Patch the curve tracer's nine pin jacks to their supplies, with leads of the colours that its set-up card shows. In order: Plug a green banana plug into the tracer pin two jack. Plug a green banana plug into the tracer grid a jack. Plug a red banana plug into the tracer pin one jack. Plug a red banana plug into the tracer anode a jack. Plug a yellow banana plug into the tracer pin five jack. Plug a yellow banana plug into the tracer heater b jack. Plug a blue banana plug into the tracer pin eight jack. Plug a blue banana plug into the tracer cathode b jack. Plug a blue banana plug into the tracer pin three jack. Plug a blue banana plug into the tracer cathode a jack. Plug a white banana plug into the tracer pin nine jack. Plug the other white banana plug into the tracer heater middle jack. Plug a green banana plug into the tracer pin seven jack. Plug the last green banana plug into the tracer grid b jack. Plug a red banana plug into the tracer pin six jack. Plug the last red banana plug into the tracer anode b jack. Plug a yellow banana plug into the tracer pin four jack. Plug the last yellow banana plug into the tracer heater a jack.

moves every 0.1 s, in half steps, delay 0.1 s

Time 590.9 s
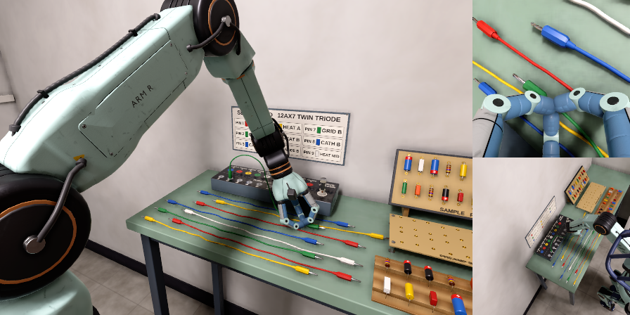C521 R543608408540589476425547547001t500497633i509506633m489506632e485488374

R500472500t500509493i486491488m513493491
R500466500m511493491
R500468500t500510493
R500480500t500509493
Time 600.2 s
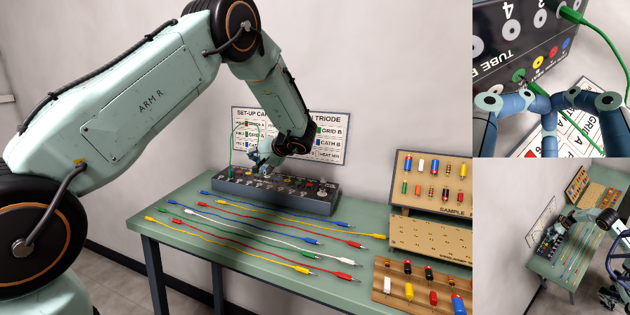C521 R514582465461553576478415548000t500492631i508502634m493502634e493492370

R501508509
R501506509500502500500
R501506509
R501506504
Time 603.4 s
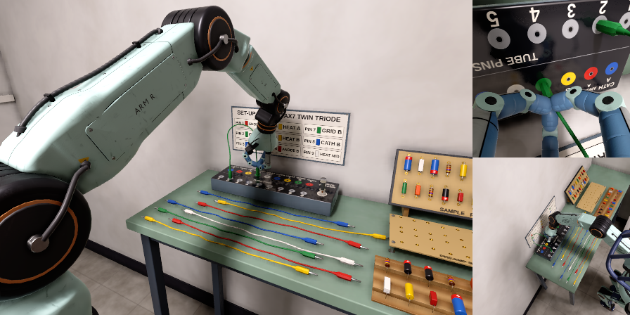C521 R514588468485594531458466584000t500492631i508502634m493502634e483494380

R501486496i507507499m492506499
R503466492t500494502i507507500m492507500
R504454484i504503501m496503501
R495440466499504504500i501501500m499501500
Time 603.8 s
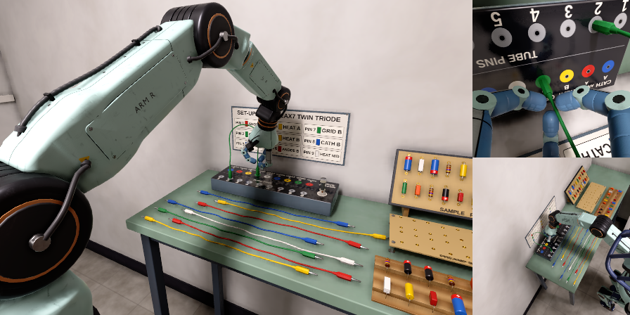C521 R514583466484594530458466584017t500485632i514508632m486508632e482490378

R482432444497508508500m501500500
R465448428494512511500
R449472418492518516500
R438490418491524520500
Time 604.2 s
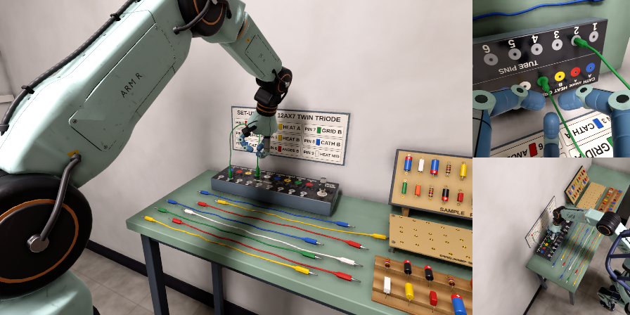C521 R511572456482594530464466587017t500484632i515509632m486509632e479479370

R432502424490524522500
R420512439487524523500
R409520457487526525500
R406534479489526524500
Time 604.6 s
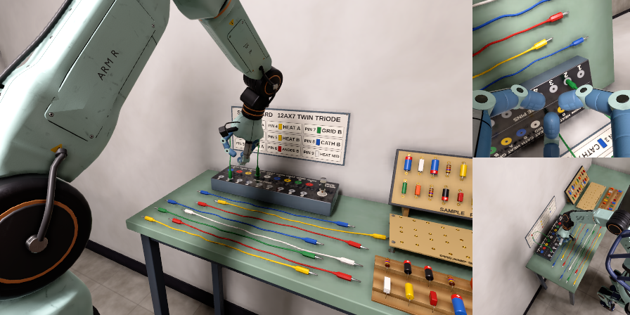C521 R496572439473592528486468594017t500484632i514509632m486509632e473468360

R412548496490524522500
R434572501491520518500
R461590501493514514500
R485590499497508509500
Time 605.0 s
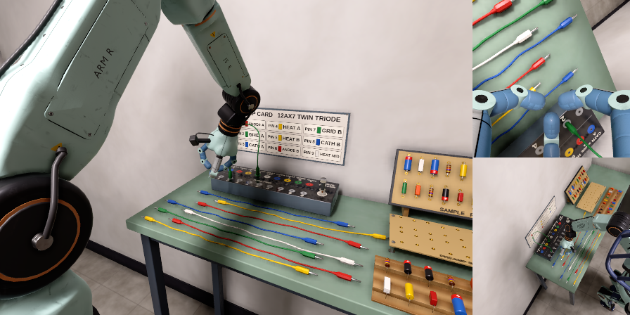C521 R477582437464589526508475596017t500484632i514509632m486509632e470468362

R498580499
R500560500
R500542500
R500520500
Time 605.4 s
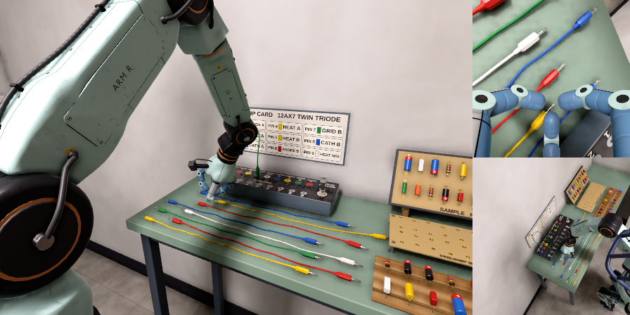C521 R475600437461588526512477596017t500484632i514509632m486509632e475477371

R500506500
hold
hold
R496504501500514500500
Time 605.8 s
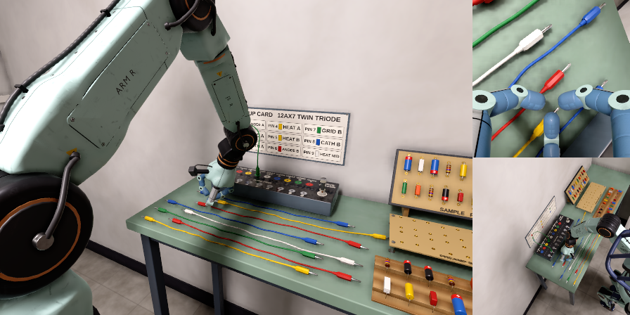C521 R475602437461588526512476596017t500484632i514509632m486509632e475479372

R490508498500530500500
R488512498500538500500
R487514500501540498500
R490518498498528499500
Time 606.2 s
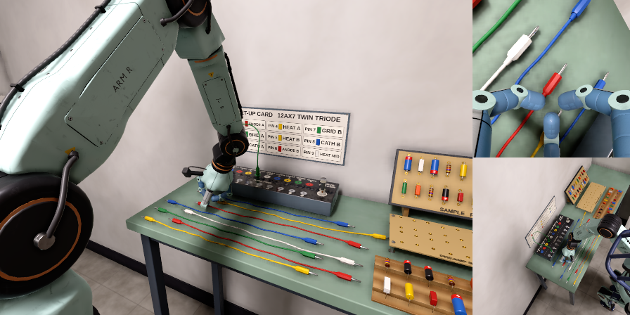C521 R473604437467588534533476591017t500484632i514509632m486509632e474477371

R492520497
R494514494
R493506491
R494506494
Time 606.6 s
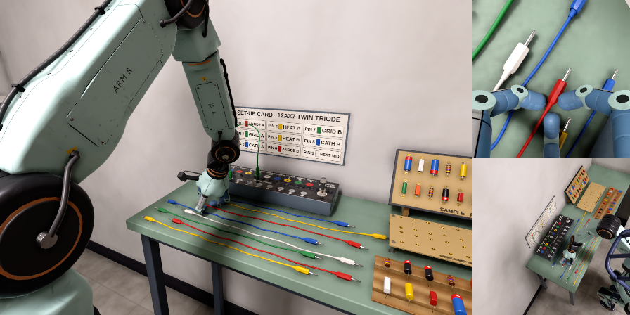C521 R471608436470588536541477588017t500484632i514509632m486509632e473477372

R496508499
R500508500
Rt500498502i499499501m500499501
hold
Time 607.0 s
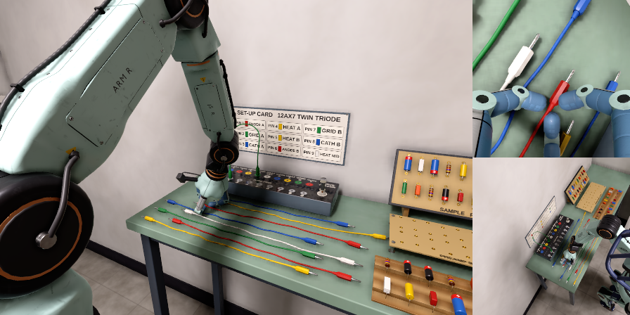C521 R471608435470588536541477589016t500485632i515509632m487509632e473478372

Rt500497502m499499501
Rt500504501i496497501m504497501
Rm504497500
Rt500505500m504497500
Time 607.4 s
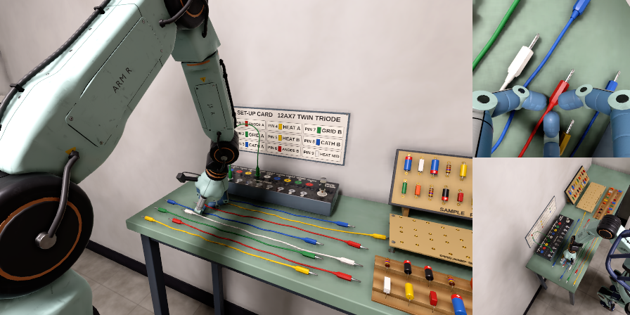C521 R471608435470588536541477588014t500487633i515508633m488507633e473478372

R499510502t500505500i495498500m505497499
Rt500505500i495498500m505497499
R498504499t500500499m501499499
R497496501t500503498i496498498m505497497
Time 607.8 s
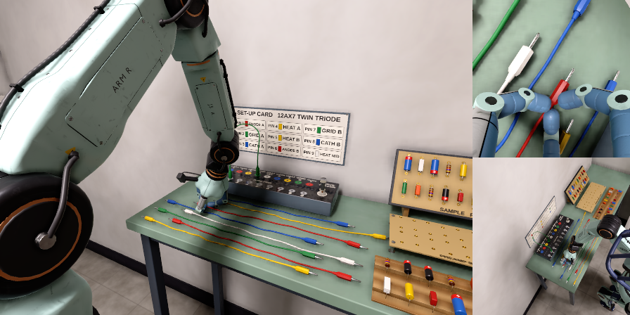C521 R471608435470588537541477588009t500491633i514508633m490506634e473477372

R497486501t500504497i494497496m507496495
R499474502m507496495
R500466500t500505497i496498497
R500468500m505495495
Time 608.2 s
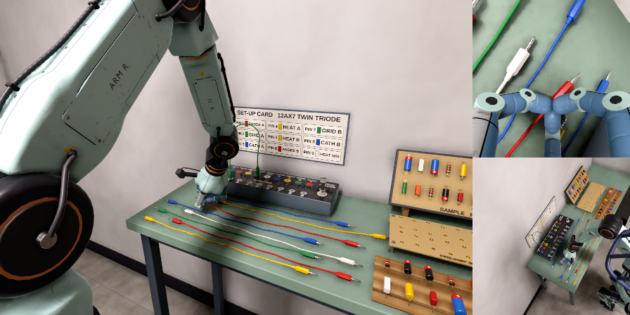C521 R471604436471588537540477588002t500492632i509505630m493506632e472475370

R500480500i498499499
hold
Rm506494496
hold
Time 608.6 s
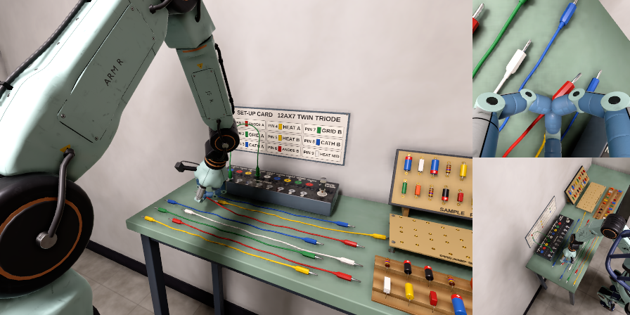C521 R471600436470588536540477589001t500493632i508505629m493506632e470473368

R500498500501500498500
R500480500498496493500
R499462502493492485500
R501448504487488470500
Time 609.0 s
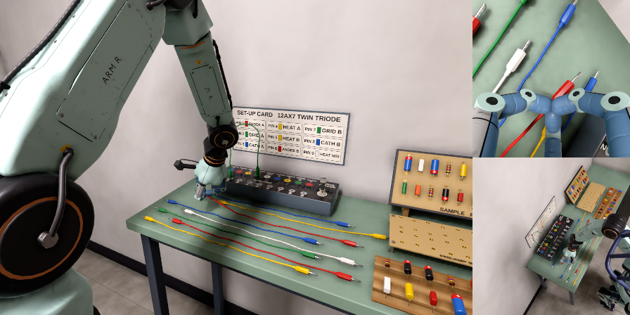C521 R471597436473590535538477590001t500493632i508505629m494506633e469471367

R499442508485484460500t500505497i497498499m506494495
R498440512482480455500t500506496i496498498m507493493
R497444514481480453500t500507495i495497496m509493492
R496448516482480451500t500509494i493496495m510492491
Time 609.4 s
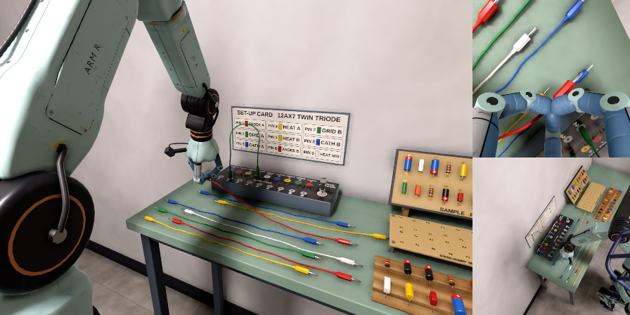C521 R471584437501598521517479596000t500493632i508504630m494506633e458464361

R496448516482480451500m511491490
R496452518482480451500t500510493i491495493m512490488
R495456519482480451500m513490488
R492460523482480451500
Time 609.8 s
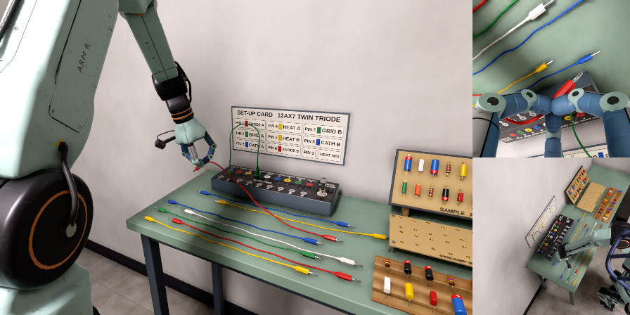C521 R471573441535593511496490599000t500494632i507504630m494506633e450463363

R492462527481482453500
R495470532482480451500
R496480535482480451500
R497488537483480453500
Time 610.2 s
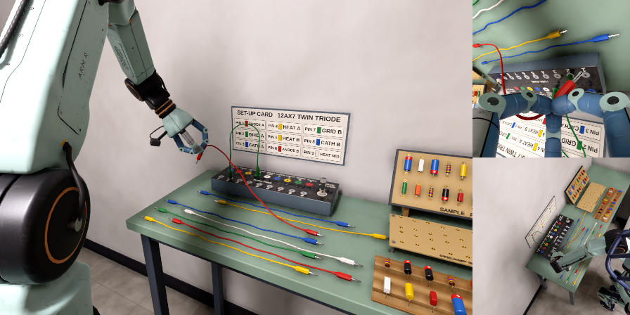C521 R471566446561579507482505598000t500494632i507504630m494506633e444467369

R500494540483480453500
R506498543481480453500
R513504545483482453500
R531518543489488471500
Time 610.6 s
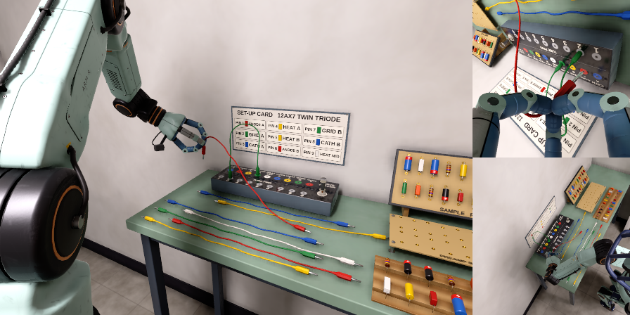C521 R472563455584554509474526593000t500494632i507504630m494506633e437477381

R546530538496494488500
R539538522t500509494i492495495m511490490
R516540508t500508494i494496495m510491491
R502524501t500507495i494497496m509492492
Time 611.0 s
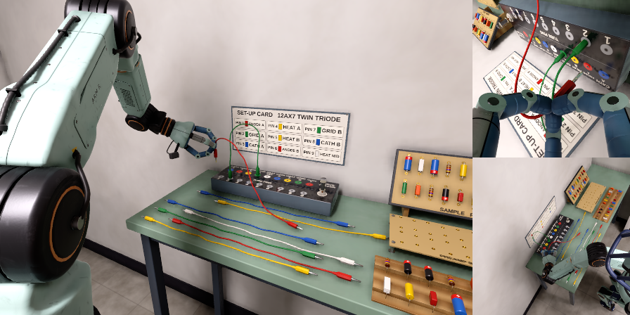C521 R479570462588546510473532591000t500494632i507504630m494506633e438487389

hold
R501502498
hold
R500500500
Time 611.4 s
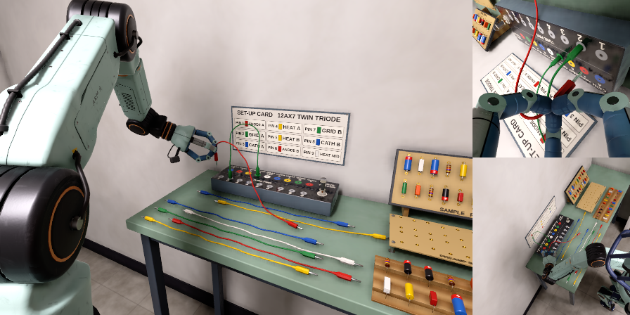C521 R479572462588546511473532591000t500494632i507504630m494506633e438488390

hold
hold
R501512503
R501524504501500503500
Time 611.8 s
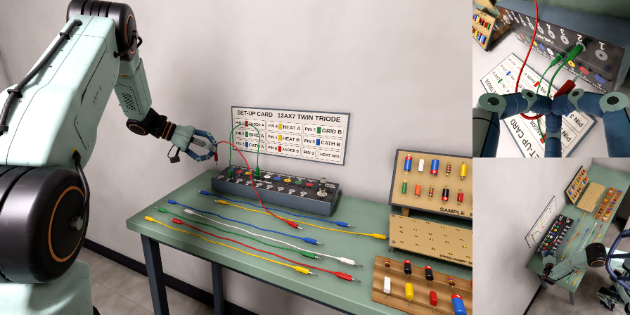C521 R479572462588546511473531591000t500494632i507504630m494506633e438488390

R502530505
R503530503
R501526503499500502500
R501522504
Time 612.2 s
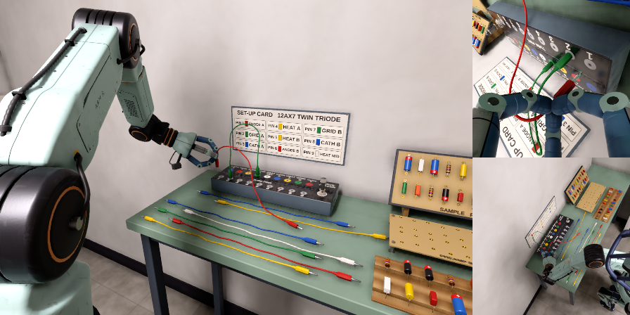C521 R480579463587547511472531591000t500494632i507504630m494506633e438492392

R506518506
R512514509
R514510509
R512508509
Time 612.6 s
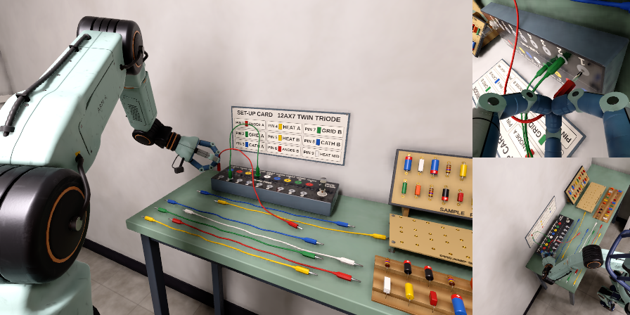C521 R481582465587548510472531591000t500494632i507504630m494506633e439495394

R509506505
R507506505
R504504501
R498504499
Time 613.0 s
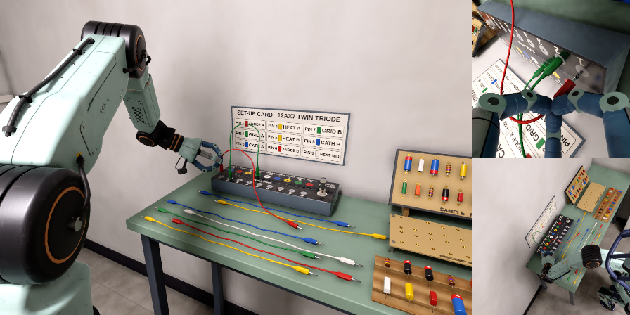C521 R483584466587548510472531591000t500494632i507504630m494506633e440497395

R496506499
R497506497
R499504497
R500502500
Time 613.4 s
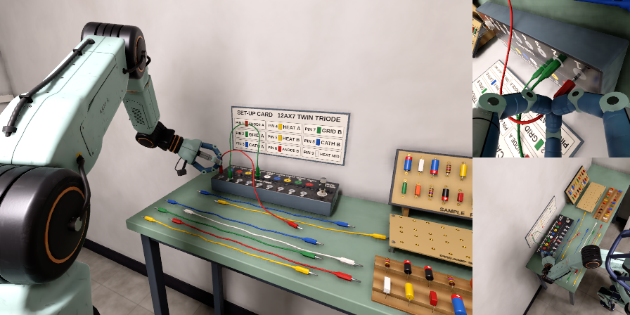C521 R483585466587548511472531591000t500494632i507504630m494506633e439497395

Rt500508494i494496495m510491491
Rt500509494i493495494m511491490
Rt500512491i489494491m515489486
R502500501t500516488i484491486m519486480
R504500499499500504500t500516487i484490485m520485479
